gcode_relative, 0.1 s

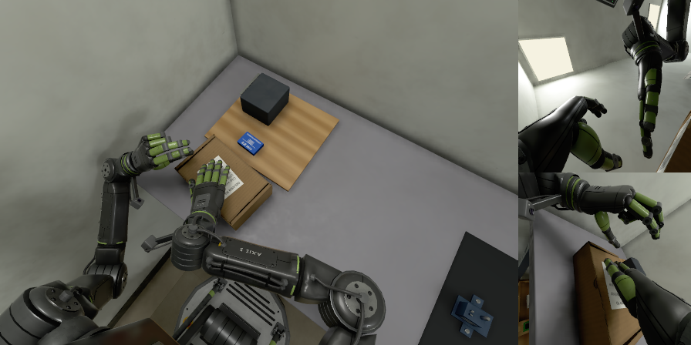R 367 205 69, 23 -3 -97, 71 68 15, 29, tips 56 104 74, 27 143 97, 5 154 102, -17 145 97, -40 123 85. L 419 310 172, 82 -57 -11, 14 37 -92, 80, tips 15 1 124, 24 -94 126, 6 -95 125, -10 -40 66, -21 -39 60. Base. Camera 301 -23 710, 29 26 -92, 57 -82 -5

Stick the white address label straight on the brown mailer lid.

T1 G91 G1 X0.1 Y0.5 Z-8.5 A0.0 B0.0 C0.0 S29.4
